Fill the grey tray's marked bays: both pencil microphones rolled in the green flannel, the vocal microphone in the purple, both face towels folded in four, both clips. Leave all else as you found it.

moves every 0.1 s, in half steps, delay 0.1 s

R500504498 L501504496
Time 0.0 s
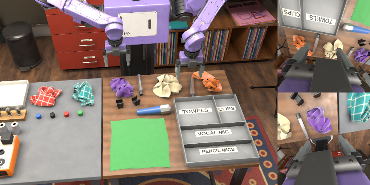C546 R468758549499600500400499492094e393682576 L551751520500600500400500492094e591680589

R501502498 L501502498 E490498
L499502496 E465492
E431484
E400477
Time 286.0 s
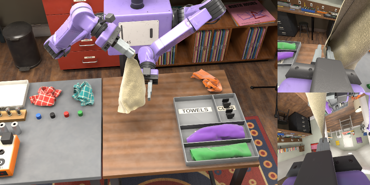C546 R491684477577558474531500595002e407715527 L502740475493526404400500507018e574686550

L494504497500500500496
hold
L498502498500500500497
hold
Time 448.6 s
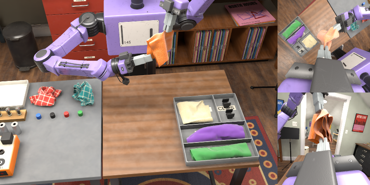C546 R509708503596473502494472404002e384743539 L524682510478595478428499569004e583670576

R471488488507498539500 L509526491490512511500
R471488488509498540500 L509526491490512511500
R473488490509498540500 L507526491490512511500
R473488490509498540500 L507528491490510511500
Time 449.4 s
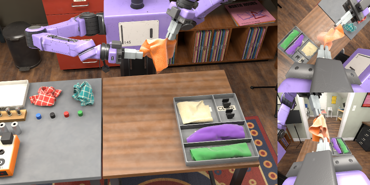C546 R500703501599514503506480402002e380714545 L526690508464589472437499578004e597679577

R487490492506502533500 L495526491492508511500
R487490490504502533500 L493528491492508513500e535530509
R487490490503502535500 L489530490492508513500
R485490490503504535500 L487532490492508513500
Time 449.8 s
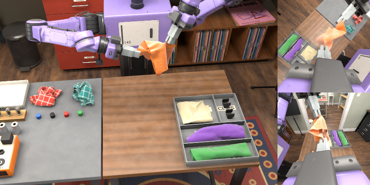C546 R497701500594535504510485402002e383706546 L526694507456584469442499581004e602683577

R485488492503504537500 L485534490492510515500
R485488492503504537500 L483534490492510515500
R485488492503504539500 L481536489492510515500
R485490492503504539500 L481534489492508515500
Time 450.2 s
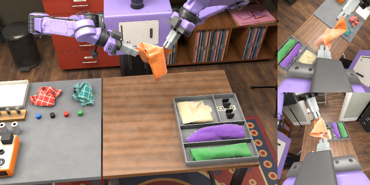C546 R494699499584554503510489401002e388698547 L523700506448579468446499584004e607688576

R485488492503504537500 L479536489492508513500
R485488492503502537500 L479534491492508513500
R487488492503502535500 L479534491492508513500
R487488492504502533500 L479532491492508513500
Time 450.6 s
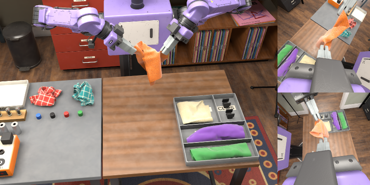C546 R492697498571571502510493401002e395689547 L520705505440573467451499587004e610693576

R489490492504504531500 L479532491494508513500
R489490492502504529500 L481530491494508511500
R489490494502502527500 L483526492495506509500
R489490494503502525500 L485524492495506509500
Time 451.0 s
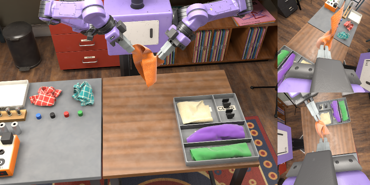C546 R489694497556583503509497400002e404683547 L516710504433567467455499589004e612697575

R491494495503502521500 L487520494495504507500
R493494493502502516500 L489518494497504506500
R497496494500502512500 L491514495497502504500
R497498495501500508500 L493510495
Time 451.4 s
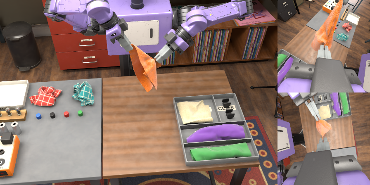C546 R488693497545589503508499400002e410680547 L514714503429563467457500590004e613699574

L497506495500502502500
hold
hold
L501504496500500500500
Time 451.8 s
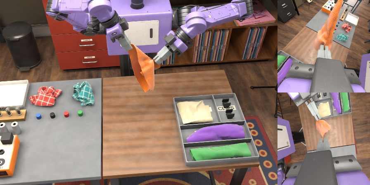C546 R487692497542591503508500400002e412679547 L513715503428561467458499591004e613700573

hold
hold
hold
L500502498500500500526
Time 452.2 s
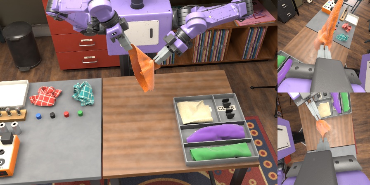C546 R487692497542591503508500400002e412679547 L513715503428561467458500591004e613700573

hold
hold
hold
hold
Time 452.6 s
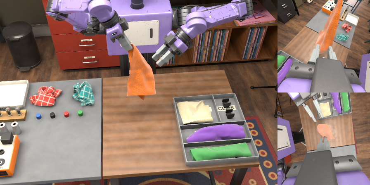C546 R487692497542591503508500400002e412679547 L513715503428561467458500591030e613700573

hold
L501502496
hold
R499502496499500504500 L505504495500500500503
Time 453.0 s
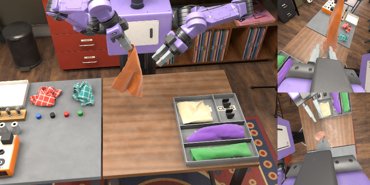C546 R487692497542591503508500400002e412679547 L513715503428561467458500591030e613700573

R495502495499500508500 L515506496500500502500
R487500494500500518500 L531510494497500504503
R481498491498500526500 L549512493497500508500
R477498491498500532500 L560516492495500509500
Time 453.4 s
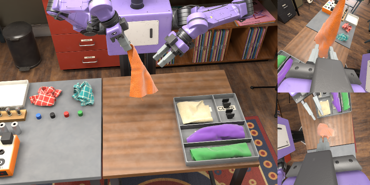C546 R486692497540592503508500400002e413678548 L514715503428561467458500591034e615701574

R475500491497500534500 L564520490495500509500
R477500491498500530500 L558524492495500509500
R481502491499500524500 L550528491497500510500
R485502492499500520500 L542534491497498510500
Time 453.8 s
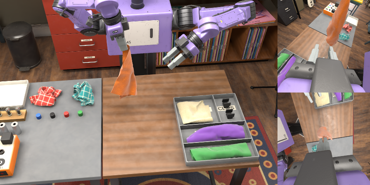C546 R482692496521598502508500400002e420675548 L525718502425555465458500591034e620708580

R489504494500500516500 L539544493497498510500
R491502495498500516500e502490512 L537550493495498509500
R491504495498500514500e500490512 L537556493495498509500
R493504495498500512500 L535558493495498509500
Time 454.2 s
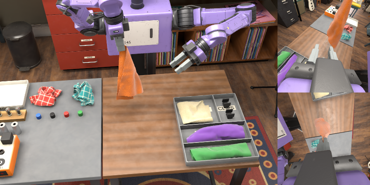C546 R480692495510599501508500400002e424674549 L532724501422550463457500590034e624715585

R493504493501500510500 L533560494497496510500
R493502495501500510500 L529556494497498510500
R495502495501500508500 L525552495497498508500
R497502495499500508500 L519544494497498506500
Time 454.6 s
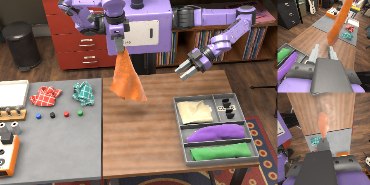C546 R478692495504600500508500400002e426674549 L538733501420544460456500590034e626722590

L513532496497498504500
R497502495 L508522497
L505512497500500502500
R499502496
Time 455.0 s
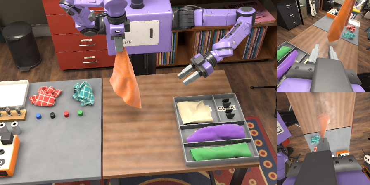C546 R478692495500600500508500400002e428674549 L541739500419541459455500589034e627725593

hold
hold
hold
hold
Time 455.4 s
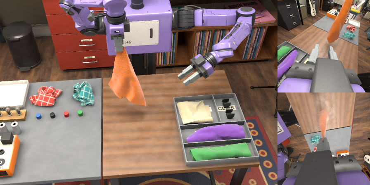C546 R477692495500600500508500400002e427674549 L541740500419541459455500589034e627725593

hold
hold
hold
hold
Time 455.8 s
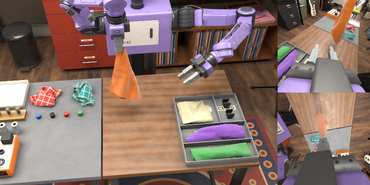C546 R477692495500600500508500400002e427674549 L541740500419541459455500589034e627725593

hold
hold
hold
hold
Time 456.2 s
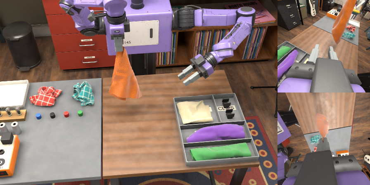C546 R477692495500600500508500400002e427674549 L541740500419541459455500589034e627725593

hold
hold
hold
hold
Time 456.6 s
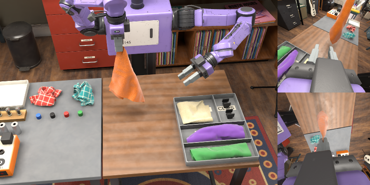C546 R477692495500600500508500400002e427674549 L541740500419541459455500589034e627725593

hold
hold
hold
hold
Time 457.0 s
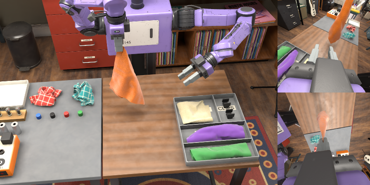C546 R477692495500600500508500400002e427674549 L541740500419541459455500589034e627725593

hold
hold
hold
hold
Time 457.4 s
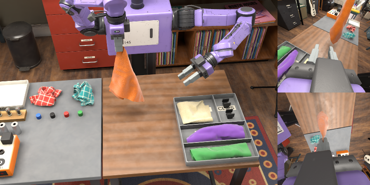C546 R477692495500600500508500400002e427674549 L541740500419541459455500589034e627725593

hold
hold
hold
hold
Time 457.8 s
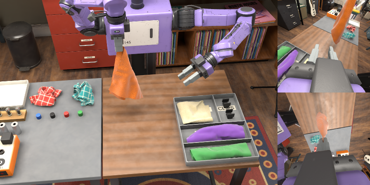C546 R477692495500600500508500400002e427674549 L541740500419541459455500589034e627725593

hold
hold
hold
hold
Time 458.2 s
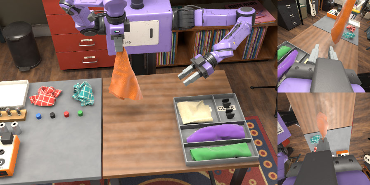C546 R477692495500600500508500400002e427674549 L541740500419541459455500589034e627725593

hold
hold
hold
hold
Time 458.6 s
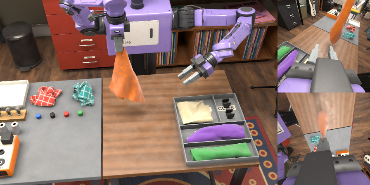C546 R477692495500600500508500400002e427674549 L541740500419541459455500589034e627725593

hold
hold
hold
hold
